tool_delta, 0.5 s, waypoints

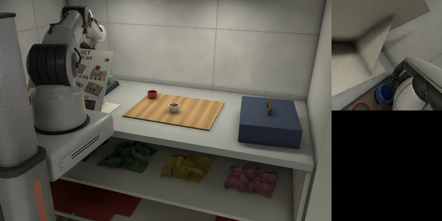R -484 538 1573, -3 100 0, -98 -3 -17, 26, tips 23 33 156, 24 98 156, 9 63 92, -15 60 82, -31 58 74. Base. Camera 580, 0 40 92, 100 0 0

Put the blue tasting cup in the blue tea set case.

R500500514500500500496t500502500i500498499m500500500r500500500l501499501 B500500500
